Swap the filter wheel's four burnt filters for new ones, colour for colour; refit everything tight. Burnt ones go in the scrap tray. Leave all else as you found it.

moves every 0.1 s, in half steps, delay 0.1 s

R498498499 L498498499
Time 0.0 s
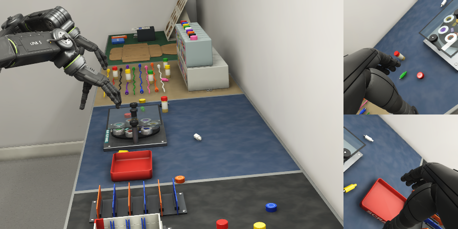C517 R442606631500600500600500501081t513490603i518589604m503590605r489590602l476588586e378558565 L421603743500600500400500498081t513510603i518411604m503410605r489410602l476412586e347572797

hold
Li501500500r500509501l500502501
Lm501500500r500536496l502520506
Li502500500m502500500r502553473l505545497
Lr502543457l506551473
Lr502519463l503531461
Ll502509469
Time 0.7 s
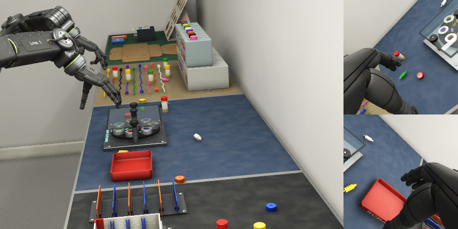C517 R442606631500600500600500501081t513490603i518589604m503590605r489590602l476588586e379557565 L421603742500600500400500498081t513510603i520411604m505410605r491464577l481459582e347572797

Ll500500489
Lr500499496l501500496
Lr500500498
Ri501500500r500491501l500498501 Lr500500498
Rm501500500r500464495l502480506 Lr500500499
Ri502500500m502500500r502447472l505455497
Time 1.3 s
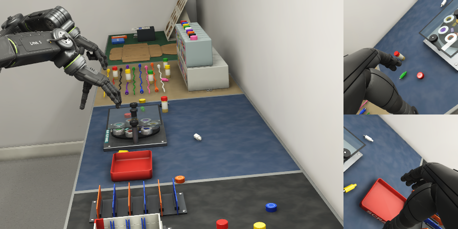C517 R442606631500600500600500501081t513490603i518589604m503590605r489588603l476587586e379557565 L421603742500600500400500498081t513511603i520411604m505410605r492467557l482468551e347572797

Rr502458456l506449473
Rr502482464l503469461
Rl502491469
Rl500500489
Ri500499500r500500496l500501496 Li500501500
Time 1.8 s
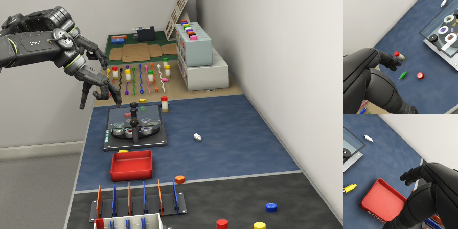C517 R442606631500600500600500501081t513489603i520589604m505590605r491534560l482532554e378557565 L421603742500600500400500498081t513511603i520411604m505410605r492467556l482468550e347572797

R498506511500506500500t500506501i500491501m500494500 L499502494500508500500t500494501i500509501m500506500
R501514527500516500500t500511501i500486501m500488500 L502504487500522500500t500489501i500514501m500512500
R503526553500530500500t500512501i500487500m500488500e542464567 L507510476500542500500t500488501i500513500m500512500e512520503
R506538577500544500500t500512500i500488500m500488500e555444605 L512514467500558500500t500488500i500512500m500512500e518522502
R506546591500552500500t500512500i500494500m500488500e559436638 L515520460500574500500t500488500i500506500m500512500e523512498
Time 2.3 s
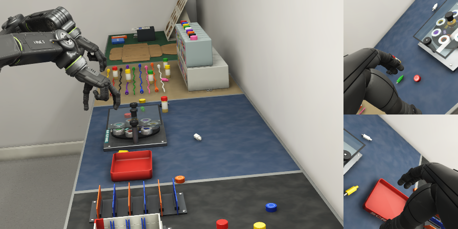C517 R442608635499600500600501492065t513499605i520575605m505579605r491534556l482533551e382555570 L422604740500600500401499511065t513500605i520425605m505421605r492467556l482468550e348573798

R506548595499554497500t500506500i500495500m500490500e553442657 L517522454498584499500t500494500i500505500m500510500
R504542583499548497500t500505500i500496500m500495500e540460645 L517522446498590499500t500495500i500504500m500505500
R504532563501538498500t500501500i500499500m500499500e527476617 L518522445498592499500t500499500i500501500m500501500
R503520538501524498500t501518497i499492499m500492498r500500498l501500498e515488578 L519522443498594499500t501482497i499508499m500508498r500499498l500499499
R500508517t500502500i500499500m500499500r500500499l501500500 L520522441498594499500t500498500i500501500m500501500r500499500
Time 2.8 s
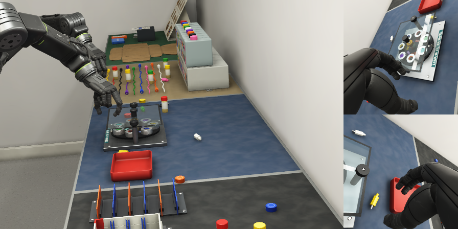C517 R444618655500600500590500456044t513510605i520567605m505567605r491533556l482533551e393544601 L426609730499600501427499568044t513490605i520433605m505433605r492467556l482468550e355572796

R498502503500504500500t501513498i500493499m500493499l501500499 L519522440498594499500t501487498i500507499m500507499r500500499
Rt499494501i501503501m500503501r500500501l500500501 L518522442498594499500t499506501i501497501m500497501r500500501
Ri500503500 L519522443498594499500l500500501
L518522445498594499500e598504433
Ri500501500 L517522446498590499500i500499500e591498426
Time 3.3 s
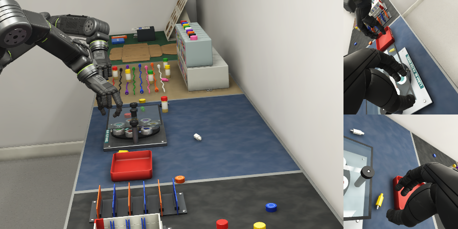C517 R444619657500600500587500451035t513516604i520564605m505564605r492533555l482533550e394543606 L431614717500600501492499600036t513484604i520435606m505436605r492466556l482467550e374570787

L515520450498582499500e582500425
L512516457498568499500e568504432
L508512467500552500500e552506444
L505508479500534500500e534504460
hold
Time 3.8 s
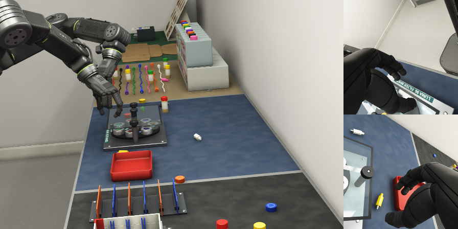C517 R444619657500600500587500451040t512513605i520566605m505565605r492533556l482533550e393543606 L435619707500600500550500587040t512487605i520434606m505435605r492466556l482467550e391571772

hold
L498498499
hold
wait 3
R497498498 L496498499
hold
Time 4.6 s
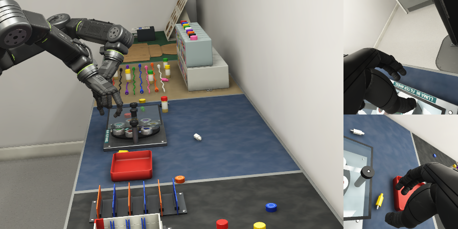C517 R444619657500600500587500451040t512513605i520566605m505565605r492533556l482533550e393543606 L435619706500600500556500583040t512487605i520434606m505435605r492466556l482467550e393571769

L497498498
hold
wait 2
B501501499
B506508494
B514521486
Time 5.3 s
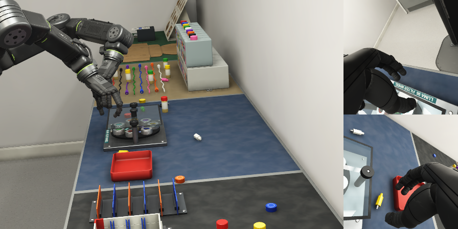C517 R444619657500600500587500451040t512513605i520566605m505565605r492533556l482533550e393543606 L435619706500600500556500583040t512487605i520434606m505435605r492466556l482467550e393571769

B523533478
B529540473
B530541472
B527537474
B520528480
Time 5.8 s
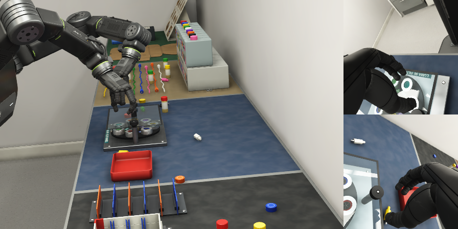C517 R456619664500600499583500444040t512513605i520566605m505565605r492533556l482533550e400543617 L451619714499600500563501578040t512487605i520434606m505435605r492466556l482467550e413571780

B511516489
hold
hold
hold
hold
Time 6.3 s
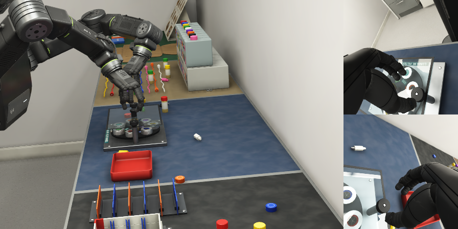C517 R460619666500600500581500441040t512513605i520566605m505565605r492533556l482533550e403543622 L457619716500600500566500575040t512487605i520434606m505435605r492466556l482467550e423571784

hold
hold
hold
hold
hold
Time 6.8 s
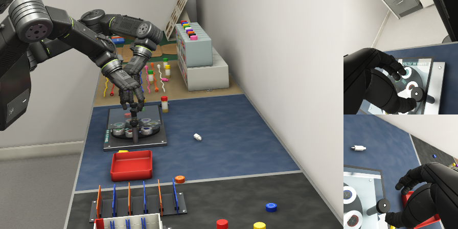C517 R460619666500600500581500441040t512513605i520566605m505565605r492533556l482533550e403543622 L457619716500600500566500575040t512487605i520434606m505435605r492466556l482467550e423571784

hold
hold
R498520499 L498520499
R501540498 L501540498
R501554498 L503554499
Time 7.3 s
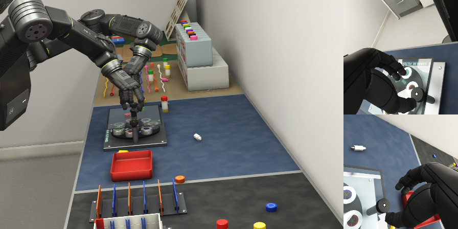C517 R460620666500600500581500441040t512513605i520566605m505565605r492533556l482533550e404543622 L457620716500600500566500575040t512487605i520434606m505435605r492466556l482467550e423571784

R501554498 L503554499
R501546498 L500544500
R498532499 L498532499e505512496
R498518499 L498518499e503502495
hold
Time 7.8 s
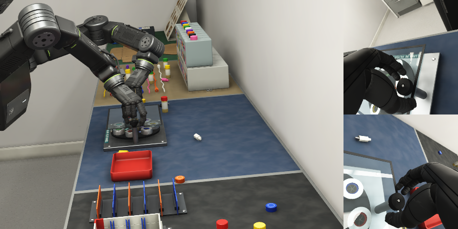C517 R461631666500600500581500441040t512513605i520565605m505565605r492533556l482533550e408548624 L458631716500600500566500575040t512487605i520434606m505435605r492466556l482467550e424576784

Li500499500
hold
Lm500498500
Rt500503500i500497500m500497500 L500504500t500497500i500502500m500502500
R498500499t500509500i500492500m500491500 L500500500t500491500i500508500m500508500
R497496498t500512500i500488500m500488500 L500494500t500488500i500512500m500511500
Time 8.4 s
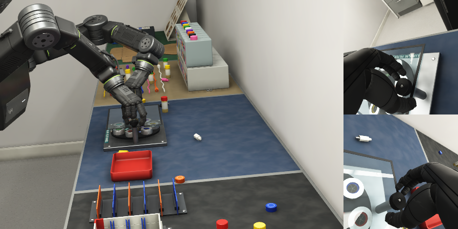C517 R461631666500600500581500441038t512514604i520565605m505564605r492533556l482533550e409549623 L458631716499600499566501575037t512485605i520435605m505436605r492466556l482467550e425576784

R498494496500500500500t500512500i500488500m500492500 L499494502t500492500i500512500m500511500
R498494499500496500500t500504500i500494500m500500499 L497494501501496498500t500493498i500500499m500500499r500500499l500500499
R497496501500482500500t501506498i500498499m500495498e494496491 L496496499501482498500t501482494i499504498m500505497r500500497l500500498
R497496501500462500500t502517494i499493497m500491496r500500498l500500498 L497496501501462498500t503474489i498509496m499510494
R497498498500428500500m500491497l501500498e484520427 L497496498500428500500t502481493i499507498m500508497r500500497l501500498e468486544
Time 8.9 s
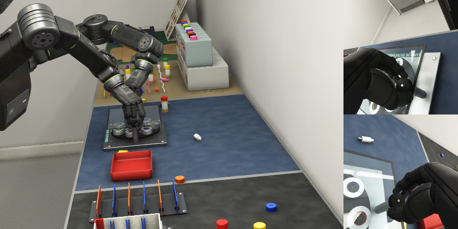C517 R461631666500600500585500447020t513522605i520555605m505556605r492533556l482533550e408548623 L458631716500600500561500580019t512476604i520444605m505444604r492466554l482467549e424576785

R497498498502396501500t501519494i498492498m500491497r500500497l501500498e480548387 L497496498500398500500t503484494m500508497l501499498
R498496496503378499500t501522492i498490497m500489496l501500498e473562376 L497496498500378500500r500500498
R498496496503374499500t501525490i498488496m499488495r500500498 L497496498500374500500t503480492i498509497m500510496r500500498l500500498e449466547
R498498499501382498500t502528488i498486495m499486494r500500498l500500498e475558416 L498496496498382499500t502477490i498511496m500511495r500500498l500500498e458462530
R499498497501392498500t502530487i498484494m499484493r500500498l500500498 L498496496497392498500t503474489i498513496m499512495r500500498
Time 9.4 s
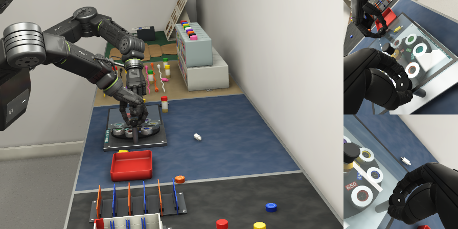C517 R461631666499600499596501526018t514524604i520554605m505555605r492533552l483533547e403556602 L458631717500600502482498598018t513475603i520444604m505444604r492466551l482466546e414569796

R501496498503398499500t502531486r500500498e495578446 L498496496498398499500r500500498l500500498e482446488
R501496498503398499500m500484492r500500498l500500498e507604457 L498496496499398502500t503470487i498516495m499516494r500499498e498478489
R501496498503400499500t501531485r500501498 L499496497498400499500t503470486i498517494l500499498e514514493
R501496498504428498500 L502496497498428496500
L503496499498462496500
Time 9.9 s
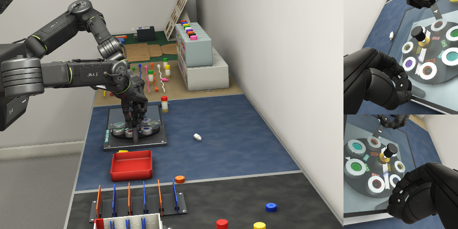C517 R461631666500600499549501587017t516524604i521553605m505554604r492534549l482533544e402574591 L457631716499600500418499557017t512475604i520445604m504445604r492465548l482465543e410563796

R500496500503488499500 Li498515495r500499499
Rt498531485m500485493r500501499l500501499
hold
R498500499500500500500
hold
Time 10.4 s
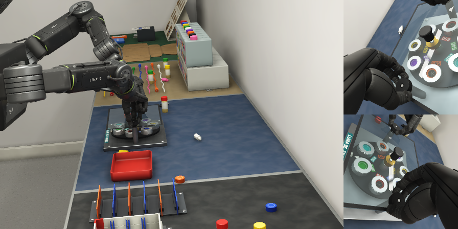C517 R461631666500600500540500592017t516524604i521553605m505554605r492535548l482534543e403578590 L457631716500600499413501549017t512475604i520446605m504445604r492464547l482465543e411564796

Rt498531485r499501499l500501499
hold
Rt498528487i497487495m499486493 Lt505471487i497513495m500514494
R501498498t499513496i499494498m500493497 L501496498502498501500t502486496i499506498m500506498
R503496499501500503500t501500500i500501500m500499500r501499501l500499501 L501498498502496501500t500501500i501500500m501500500
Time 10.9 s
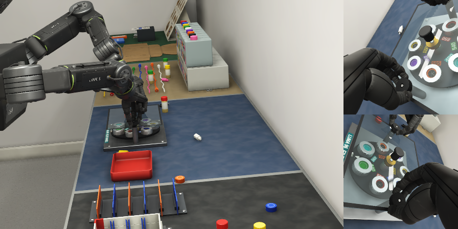C517 R461631666501600500540500592017t514524604i521553605m505555605r491536547l481535542e403578590 L457631716500600499413501549017t512475604i520446605m504445605r492464547l482465543e412564795

R503496499501498503500t501499500m500501500 Li501499500m500499500
Rt500499500i500501500m500501500 L500498500t500501500i500498500m500498500
R500498500500528500500t499499500i500501500m500502500 L497498501500528500500t500500499i500497500m500498500e496524517
R497498501500570500500t499497500i500503500m500504500 L497498501502568501500t500502499i500496500m500496500
R486498503500582500500t498492500i499508500m500507500r500500502l501499503 L502498511500582500500t500507499i500493500m500493500r500500503l500500502
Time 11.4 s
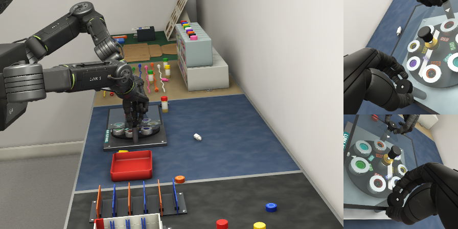C517 R462630666500600500548500588023t515521604i522557605m505557605r492535548l481534543e403577590 L458630716499600500417499556024t512479604i521443605m504443605r492464547l482465543e412565796

R474496506501566498500t498494500i499508500r500499505 L508496524498566499500t501507500m501495500r500501503l500501503
R467496506501538498500i499504500 L508498532498538499500t501504501r500501506l500502505
R467498506500518500500l500500501 L506498531i499499501
R468498500r500500502l500500501e491490496 L500500529500506500500m501499500r500501504l500500502
R470498491l500500501e487492491 L492500526l501500502
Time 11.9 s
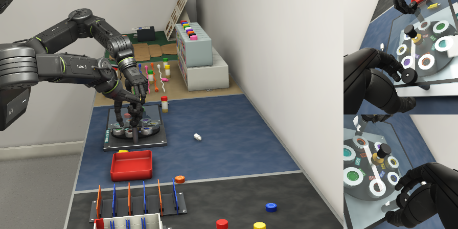C517 R456630667500600500578500563038t513515604i520564605m505567606r492534553l482533546e399568590 L459630721500600500444500583038t512485604i520433606m505437605r492466553l482467548e408571802

R472498484m500495499r500500502l500500501 L484498523i499506499
R480500477m499492499l500500501 L476498518i500507499l500500501
R489500471m498489499l500500503 L468498508i501509499l500500501
R499500466m497487498 L466498496i501508499
R509500462m497486498 L467498485
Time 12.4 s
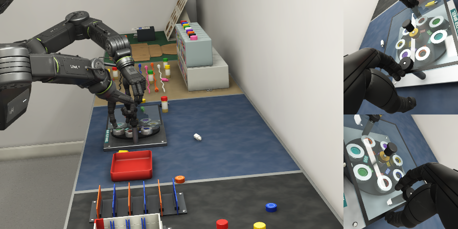C517 R452630665500600500577500564041t513514604i520564605m509571606r492534555l482533549e396567587 L456630726500600499444500583035t513485605i518438605m506436605r492466555l482467550e404573807

R518500459m495485497 L473500479i502501500
R529502461m493487497 L477502477i501498501
R533504469 L482504473i501496501m501497501
R530504484m498501500 L485504473m501491503
R529502496i499508501m500506502 L493506471i500498500m501488504
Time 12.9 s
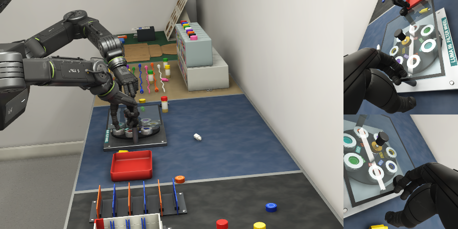C517 R455630658500600500577500563029t513514604i520557604m504555603r492534555l482533550e394569585 L450629722500600500444501583031t513485605i520438605m505446602r492466555l482467550e403573807

R529502507i500510501m502508502 L503506471m501485505
R525504517i500512502m502507502 L513506473m501483505e525484474
R519504525i501514502 L524506482m501481505
R510504531i502517502 L530506491m500486502
R496500534i502513501e515488520 L527500503m499500500
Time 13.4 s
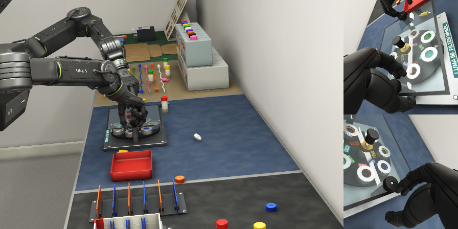C517 R461630659500600500578500563036t513515604i518564606m505563605r492534555l482533550e397569587 L453630716500600500444500583040t513485605i520437605m506429607r492466555l482467550e408570802

R484496530i502503500 L519496511m499506499
R479496524i500495500 L518498512m499508498
R479498520i500493500 L522498515
R479500517 L518500520
R475500512i500497499 L512498525m500501500
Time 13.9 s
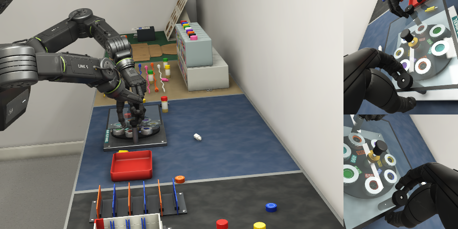C517 R458630666500600500578500563039t513514604i520566606m505566606r492534555l482533550e399567591 L458630719499600500444500583038t513485605i520435605m505435605r492466555l482467550e409571801

R471498504m500497499 L501498527
R468498493m500496499 L492498526i499504500
R472498484m500493498 L483498522i499506500
R480498477m500491498 L474498516i499508499
R489498471m499489498 L468500508i500510499
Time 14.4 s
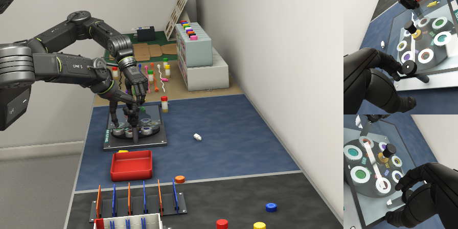C517 R453630666500600500577500563040t513514604i520564605m507571606r492534555l482533550e397567589 L459630725500600500444500583039t513485605i518431606m505436605r492466555l482467550e406573805

R499498466m498488498 L466500496i501509499e490498508
R509500462m497488498 L466498486i502505499e494492501
R519500462m496490498 L472498481i502500500
R527504467e498500499 L477502477i502497501
R526504476m498502501 L478506475i501496501
